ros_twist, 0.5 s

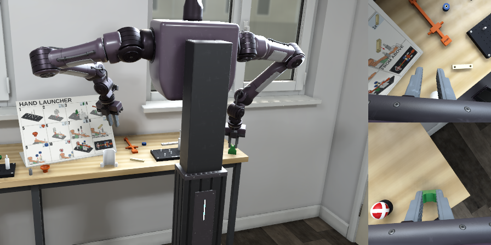R 334 -362 48, 27 -15 -95, -49 -87 0, 21. L 419 225 172, 28 -25 -93, -67 -74 0, 23. Base. Camera -1239 487 709, 90 -33 -30, -33 -94 5

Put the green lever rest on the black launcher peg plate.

right_twist: {linear: {x: -0.012, y: 0.022, z: 0.088}, angular: {x: -0.01, y: 0.04, z: 0.12}}
right_gripper: {position: 0.000}
left_twist: {linear: {x: 0.000, y: 0.000, z: 0.000}, angular: {x: 0.00, y: 0.00, z: 0.00}}
left_gripper: {position: 0.023}
cmd_vel: {linear: {x: 0.000, y: 0.000}, angular: {z: 0.000}}
